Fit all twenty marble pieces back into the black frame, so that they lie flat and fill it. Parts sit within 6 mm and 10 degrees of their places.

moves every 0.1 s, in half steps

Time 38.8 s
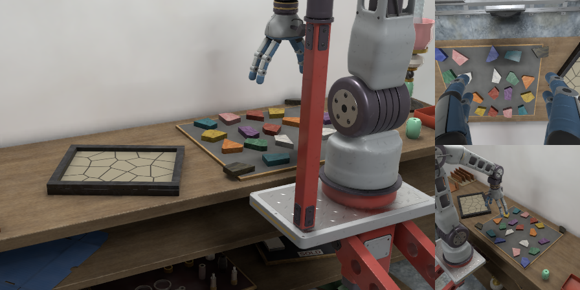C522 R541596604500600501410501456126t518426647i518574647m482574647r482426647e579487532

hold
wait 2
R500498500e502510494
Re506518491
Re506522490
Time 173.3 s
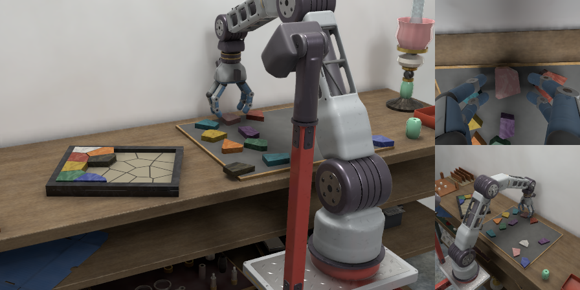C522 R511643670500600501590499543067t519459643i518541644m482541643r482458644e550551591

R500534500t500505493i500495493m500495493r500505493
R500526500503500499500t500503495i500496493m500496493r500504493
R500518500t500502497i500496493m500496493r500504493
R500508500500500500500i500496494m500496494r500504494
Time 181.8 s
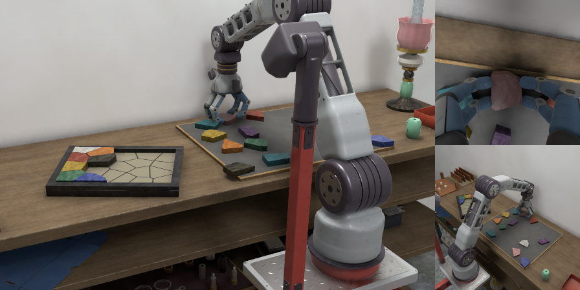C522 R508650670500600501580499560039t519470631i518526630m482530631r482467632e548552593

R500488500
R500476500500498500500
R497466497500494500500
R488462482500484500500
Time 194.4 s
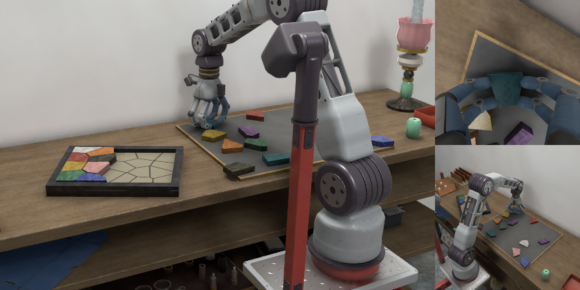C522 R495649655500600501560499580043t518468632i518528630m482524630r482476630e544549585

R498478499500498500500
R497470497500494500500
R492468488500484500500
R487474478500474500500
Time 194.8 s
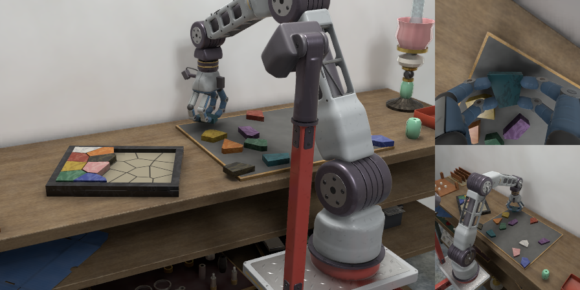C522 R494643653500600501553499585043t518468632i518528630m482524630r482476630e545548583

R483482467500468500500
R480486459500464500500
R477490456500462500500
R477492456498462499500
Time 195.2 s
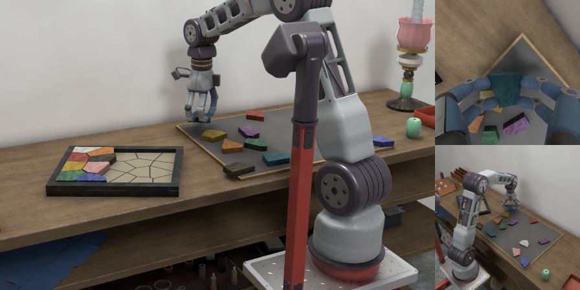C522 R489640645500600502528498596043t518468632i518528630m482524630r482476630e545546577

R477496456498462499500
R477498456499462502500
R477498456499462502500
R477500456500462500500
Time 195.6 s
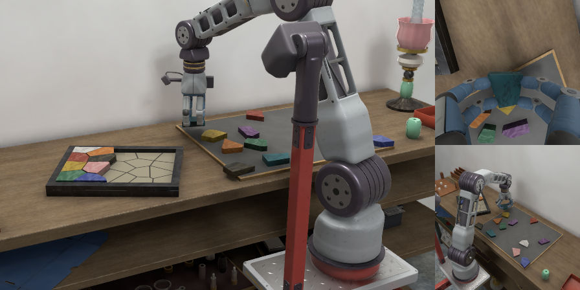C522 R484640635500600501500499600043t518468632i518528630m482524630r482476630e545544573

R476500458500462500500
R477500456498462499500
R477500456498462499500
R475498455500462500500
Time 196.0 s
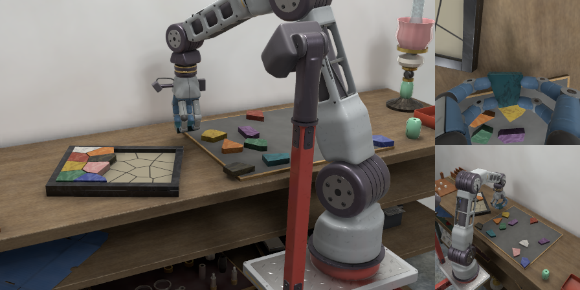C522 R479640626500600501472499596043t518468632i518528630m482524630r482476630e544543569

R475498455499462502500
R477500456499462502500
R478500459500462500500
R477498456500462500500
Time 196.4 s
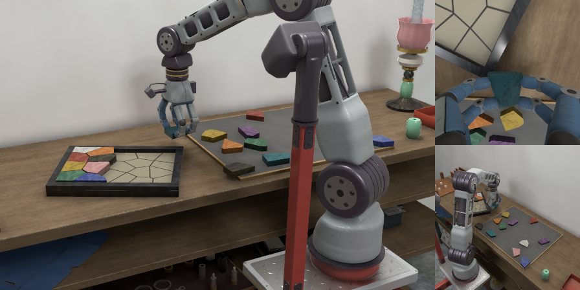C522 R475640618500600501448499586043t518468632i518528630m482524630r482476630e543542565

R477500456498462499500
R477500456498462499500
R477500456500462500500
R477498456500462500500
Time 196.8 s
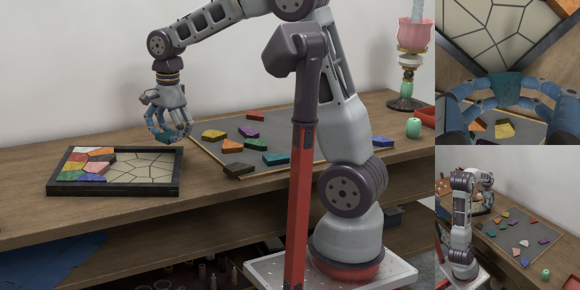C522 R469640607500600501424499565043t518468632i518528630m482524630r482476630e542542562

R477500456500462500500
R477502456500462500500
R477504456499464502500
R478506459499464502500
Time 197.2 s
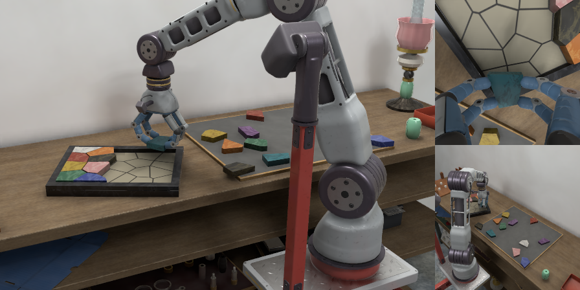C522 R464641597500600501409499541043t518468632i518528630m482524630r482476630e541542559

R480506464500468500500
R484508470500472500500
R490508481498480499500
R495508491498488499500
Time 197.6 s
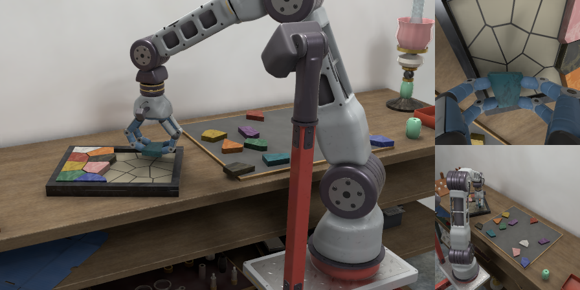C522 R461643592500600501403500524043t518468632i518528630m482524630r482476630e539542557

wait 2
R500500500
hold
R500502500502500501500t500509497i500487496m500488495r500513494
R500514500t500503499i500495499m500496499r500505498
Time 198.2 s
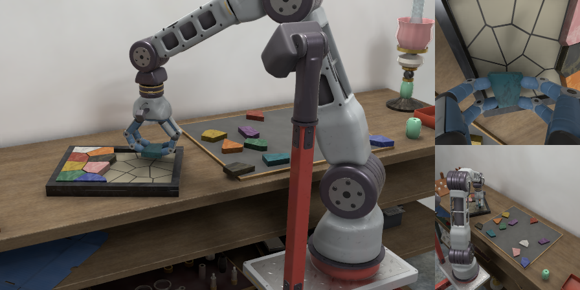C522 R461643592500600501403500522043t518468632i518528630m482524630r482476630e538542557

R503526499t500500501i500500501m500500501r500500501
R503526499500498500500i500501500m500501500r500499500
R500514500t500500501
Rt500500501i500500499m500500499r500499499
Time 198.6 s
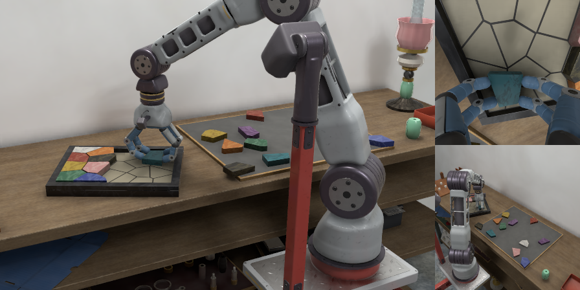C522 R461648592500600501402500521047t518467633i518530631m482525631r482475631e537543558

R500498500499500497500t500497505i500502500m500503500r500497500
R500494500497500492500t500493508i500507506m500508501r500492501
R500490500497500486500t500495506i500507506m500511505r500490505
R501488498497490481500t500497502i500504504m500508505
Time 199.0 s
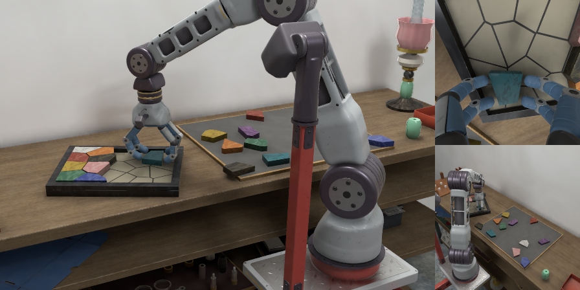C522 R461647592505600500402505521059t518461641i518536635m482532633r482468633e535544558

R501488498497480481500t501501499
R496492498498474488500t501502497
R493498497499470497500t500502497r500500501
R493500495500468500500t500502497
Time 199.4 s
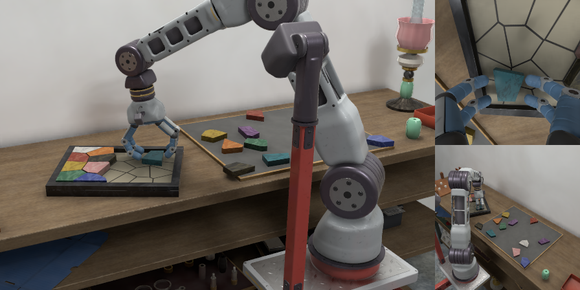C522 R461645591514599500401514506058t519462639i518536636m482536636r482464635e531546559

R493500495500468500500
R498500495500466500500
R503500497500466500500
R510500497500468500500
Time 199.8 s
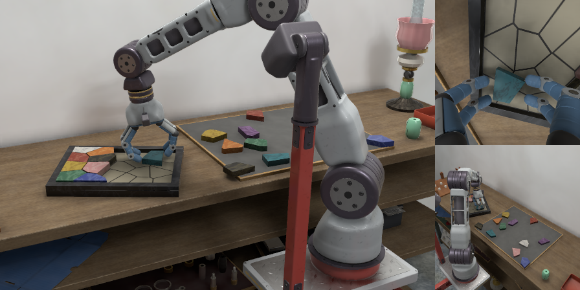C522 R460645591514599503403514482056t519464637i518536636m482536636r482464636e531545558

R513500499500468500500
R513500501500468500500
R510500502500470500500
R511500505500482500500
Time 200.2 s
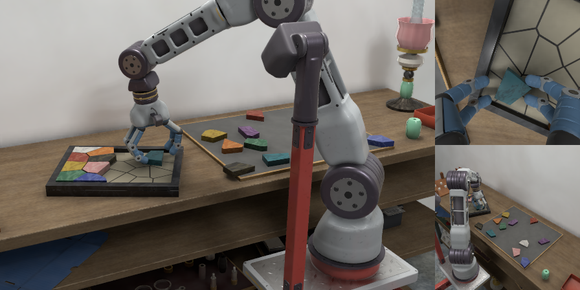C522 R463645591513599507411514457056t519464637i518536636m482536636r482464636e534544556

R516498509
R520500515
R521500517500500500500
R521500517
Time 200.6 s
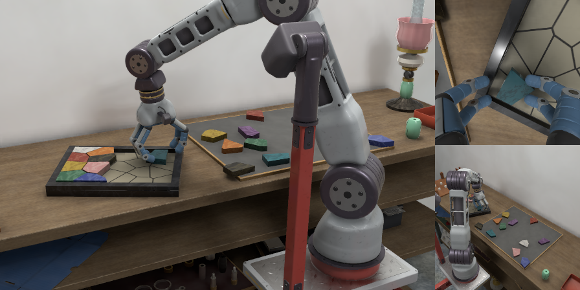C522 R467645593512599507412514454056t519464637i518536636m482536636r482464636e537543557

R521500513
R517500511
R513500510
R509500506
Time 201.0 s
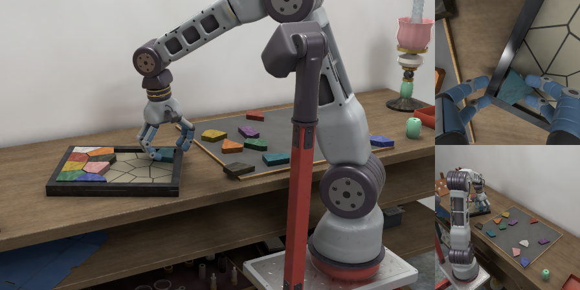C522 R470645596512599507412514454056t519464637i518536636m482536636r482464636e539542557

R506500502
hold
hold
hold
R498496499t500498503i500502503m500502503r500498503
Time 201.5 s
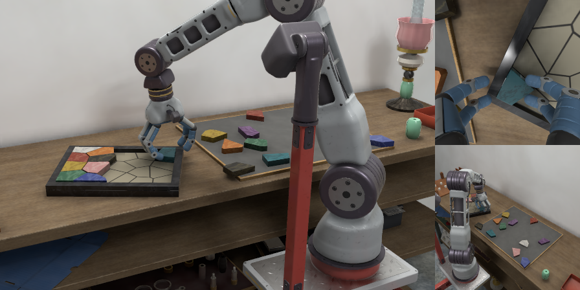C522 R471645596512599507412514454056t519464637i518536636m482536636r482464636e539542557

R496490498
R496476498500498500500
R503466499499496502500
R522470498499486502500
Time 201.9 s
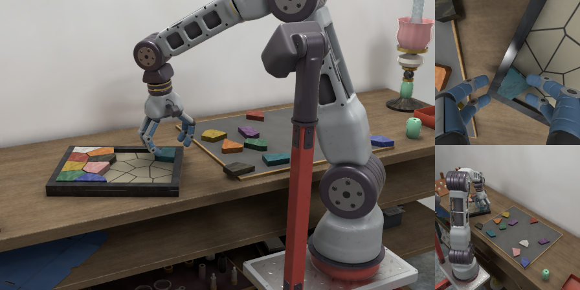C522 R471640596512599507413514453060t519462640i518539639m482539639r482462639e541541556

R542480498499476502500
R556486499498468504500
R565490498497464503500
R567494499497462501500
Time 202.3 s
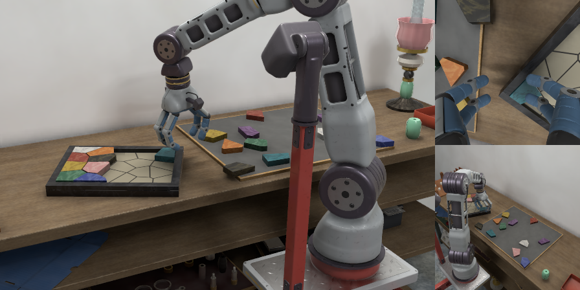C522 R482637596508599508425511435060t519462640i518538639m482539639r482462639e553537552

R568498497497462501500
R568498497497462501500
R569498500497464501500
R567498499497464501500
